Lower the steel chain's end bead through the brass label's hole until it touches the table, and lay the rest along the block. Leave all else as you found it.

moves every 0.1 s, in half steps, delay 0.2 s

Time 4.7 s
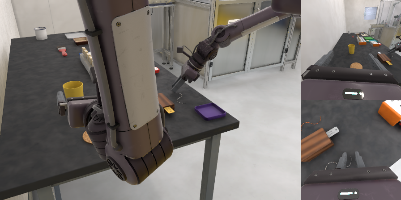C528 R523617507441580508512499599026e630526487 L462563390461511591592512538110e492483313

hold
hold
hold
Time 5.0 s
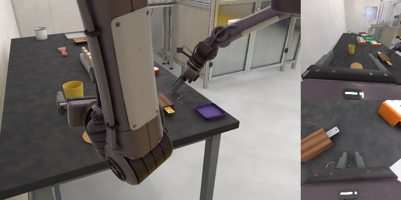C528 R523617507441580507512499599026e631526487 L462563390461511591592512538110e492483313

R503500500500500500488
R504504499
R504506499
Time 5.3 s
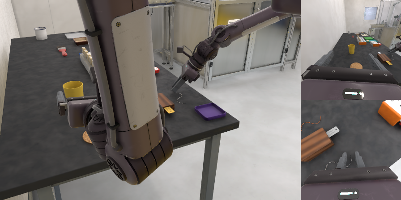C528 R523617507441580508512499599026e631526487 L462563390461511591592512538110e492483313

R506506498
R504506499
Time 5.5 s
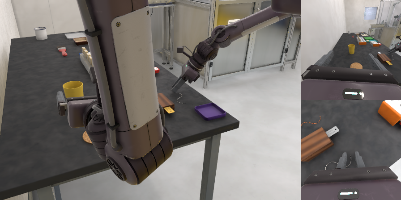C528 R524617507441580508512499599026e630526486 L462563390461511591592512538110e492483313

R504506499
R502506499
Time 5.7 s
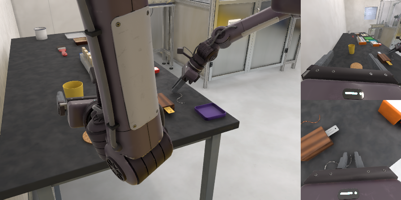C528 R524618507441581507512499599015e630526486 L462563390461511591592512538110e492483313

R503506500
R503506500
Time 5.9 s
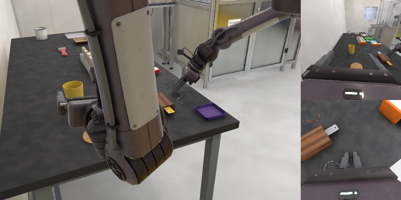C528 R524619507441581507512499599014e630527486 L462563390461511591592512538110e492483313

R503508500
R503498500
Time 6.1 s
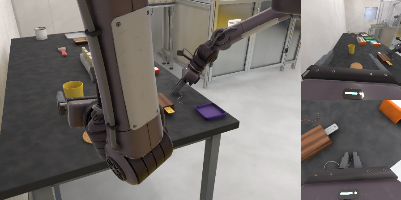C528 R524620507441580507512499599014e630527486 L462563390461511591592512538110e492483313

hold
hold
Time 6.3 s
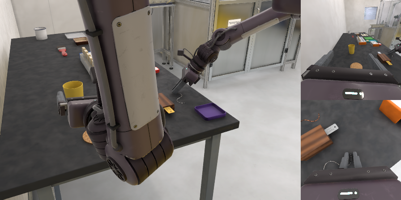C528 R524620507441580507512500599014e629527486 L462563390461511591592512538110e492483313

hold
hold
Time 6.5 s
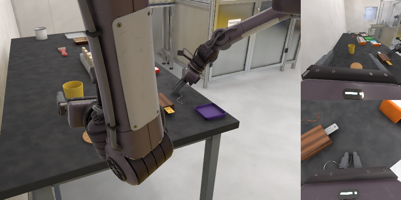C528 R524620507441581507512500599014e630527486 L462563390461511591592512538110e492483313

hold
R502498499500498500492
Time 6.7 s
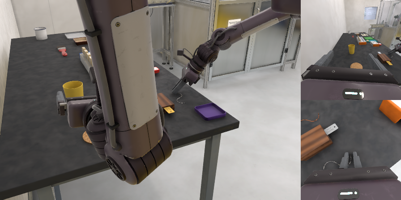C528 R524620507441581507512500599014e630527486 L462563390461511591592512538110e492483313

hold
hold
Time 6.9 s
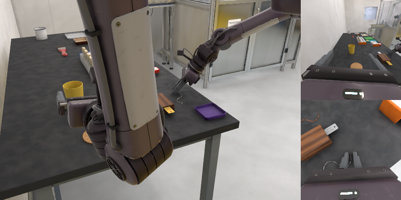C528 R524620507441581508512499599014e630527486 L462563390461511591592512538110e492483313

hold
hold
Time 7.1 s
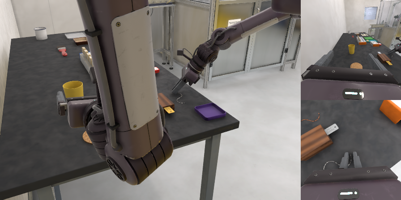C528 R524620507441581507511499599014e629527486 L462563390461511591592512538110e492483313

hold
hold
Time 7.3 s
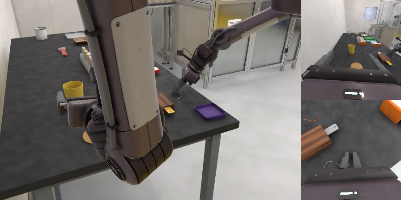C528 R524620507441581507511499599004e629527486 L462563390461511591592512538110e492483313

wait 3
R504498499
hold
hold
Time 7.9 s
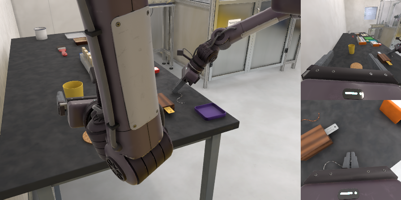C528 R524620507441581507511499599002e629527486 L462563390461511591592512538110e492483313

R506482491493508500500
R508462484486516501500
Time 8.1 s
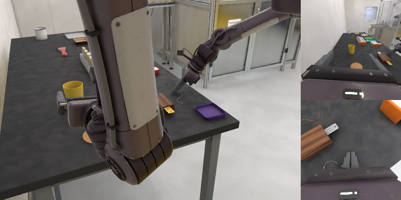C528 R524620507441581507511499599002e630527486 L462563390461511591592512538110e492483313

R512450476480522500500
R514444468477524499500
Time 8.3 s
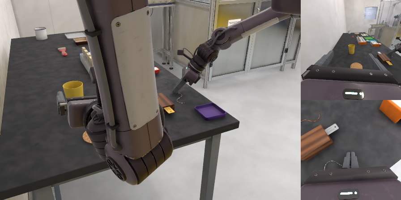C528 R524619506441581507513502599002e631527486 L462563390461511591592512538110e492483313

R513442463477524499500
R514440462477524499500
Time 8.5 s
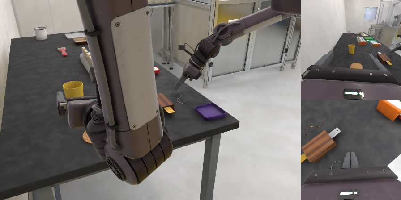C528 R525613504442581506521509597002e635526487 L462563390461511591592512538110e492483313

R516442461476524501500
R514444462476524501500
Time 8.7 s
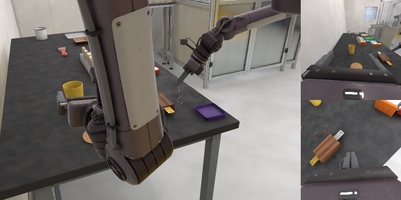C528 R527607500443582504530517594002e638526487 L462563390461511591592512538110e492483313

R514448465477524499500
R515454467477524499500
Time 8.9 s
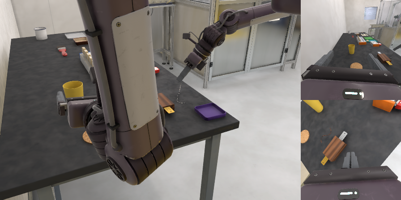C528 R528600495443582502539525589002e642525487 L462563390461511591592512538110e492483313

R513460471477524499500
R509468476477522499500
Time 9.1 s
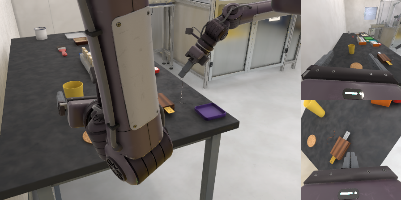C528 R529595491443582500547533582002e645525487 L462563390461511591592512538110e492483313

R507476482480520500500
R507484490484514499500
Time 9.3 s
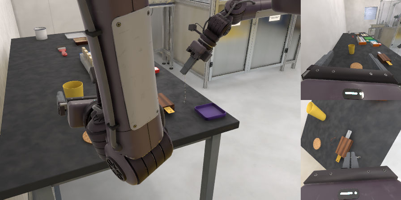C528 R531590488443582498555539574002e646526486 L462563390461511591592512538110e492483313

R506492495492508499500
hold
